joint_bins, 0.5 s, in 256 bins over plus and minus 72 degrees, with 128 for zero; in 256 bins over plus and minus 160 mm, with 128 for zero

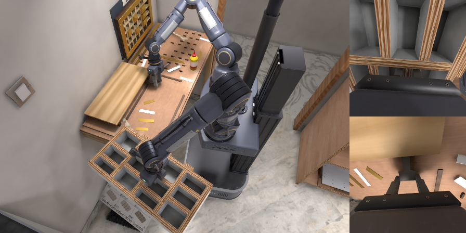R joints 24 46 37 104 -41 52 50, 438 -129 866, -11 24 -97, -24 -95 -21, 43. L joints 24 4 -19 109 -16 55 -60, 296 471 974, 0 0 -100, -43 -90 0, 18. Torso joints 514. Base. Camera 151 770 1879, 12 -55 -83, -98 -19 -2

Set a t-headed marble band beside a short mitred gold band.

129 122 128 141 130 123 131 76 128 128 128 128 128 128 128 0 128 128 128 128
